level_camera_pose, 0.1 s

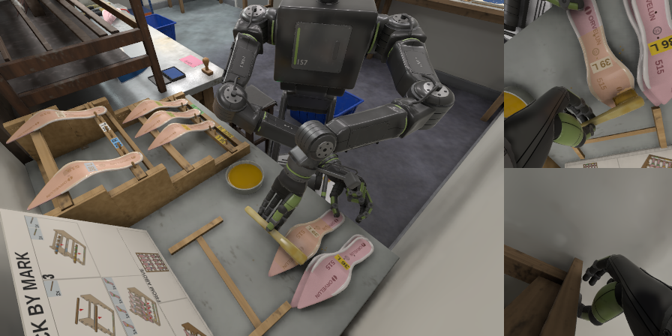R 248 574 344, -25 21 -94, 96 -7 -27, 40, tips 14 19 124, 24 75 125, 6 74 125, -10 40 66, -21 39 60. L 39 518 280, -59 45 -67, -17 -88 -44, 4, tips 14 -41 123, 22 -57 126, 4 -61 125, -14 -61 123, -28 -65 110. Base. Camera 1387, -1 75 67, 100 1 0
R562643336475521406596493473040t500500500i500500500m500500500r500500500l500500500 L510629320441545433483412456004t500500500i500500500m500500500r500500500l500500500 B500500500

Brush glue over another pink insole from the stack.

R562645336475522406596493473040t509500500r500500501l501500500 L508630321441545433483412456000t505481491i498513495r501506498
